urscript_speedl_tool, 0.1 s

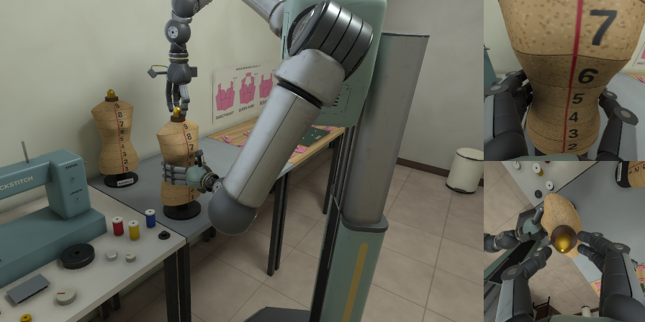R -187 286 1030, 0 100 0, -46 0 89, 41, tips 0 -30 144, 23 29 147, 0 29 147, -23 101 131. L -189 488 1018, -69 4 72, 72 0 69, 100, tips 0 62 146, 23 -60 147, 0 -55 148, -23 -60 147. Base. Camera 674, 2 41 91, 100 -5 0

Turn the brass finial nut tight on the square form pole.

speedl(in_tool([-0.003, 0.014, 0.005, -0.01, 0.01, -1.63]), a=5) # right
rq_move(172) # right
set_thumb([0.000, 0.000, 0.000]) # right
set_index([0.000, 0.000, 0.000]) # right
set_middle([0.000, 0.000, 0.000]) # right
set_ring([0.000, 0.000, 0.000]) # right
speedl(in_tool([0.000, 0.000, 0.000, 0.00, 0.00, 0.00]), a=5) # left
rq_move(83) # left
set_thumb([0.000, 0.000, 0.000]) # left
set_index([0.000, 0.000, 0.000]) # left
set_middle([0.000, 0.000, 0.000]) # left
set_ring([0.000, 0.000, 0.000]) # left
set_base([0.000, 0.000, 0.00])
